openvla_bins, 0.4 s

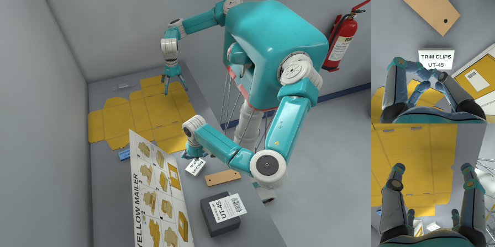R -58 -198 1151, 6 67 74, 85 36 -39, 126, tips 0 -73 123, 72 0 123, 0 72 123, -72 0 123. L 45 151 963, 6 65 76, 14 74 -65, 0, tips 0 -5 121, 15 0 96, 0 -17 99, -15 0 96. Base. Camera 891, -6 -66 -75

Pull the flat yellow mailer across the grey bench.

126 127 130 128 128 128 255 128 131 128 125 128 128 128 125 128 131 128 128 127 127 130 128 126 128 12 128 128 128 128 128 127 128 125 126 128 128 128 128 128 128
